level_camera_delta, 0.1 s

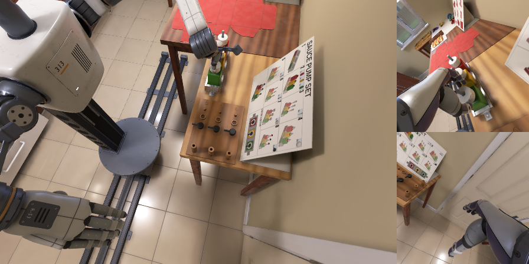R -229 432 14, 0 100 0, 97 0 -23, 96, tips 15 -12 123, 21 106 124, 4 106 125, -13 107 122, -28 104 102. L 51 636 578, 5 100 -1, -24 1 -97, 50, tips 16 -14 124, 24 -79 126, 6 -80 125, -10 -40 66, -21 -39 59. Base. Camera 1626, -3 92 40, 100 3 0

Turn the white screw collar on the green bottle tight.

R500500500500500500500t500500500 L498501500500441501501t500500500i500500500m500500500r500500500l500500500 B500500500
